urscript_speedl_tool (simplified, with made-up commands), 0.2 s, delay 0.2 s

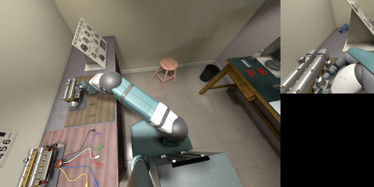R -532 689 445, -82 55 -17, -19 2 98, 15, tips 15 25 125, 15 66 126, 6 44 68. Base. Head -9 60. Camera 1709, 0 87 50, 100 0 0

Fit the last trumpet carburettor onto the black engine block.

speedl(in_tool([-0.001, -0.002, -0.013, 0.00, 0.00, 0.00]), a=5)
rq_move(212)
set_thumb([0.000, 0.000, 0.000])
set_index([0.001, -0.001, -0.005])
set_middle([0.000, 0.002, 0.006])
set_base([0.000, 0.000, 0.00])
set_head([0.00, 0.00])
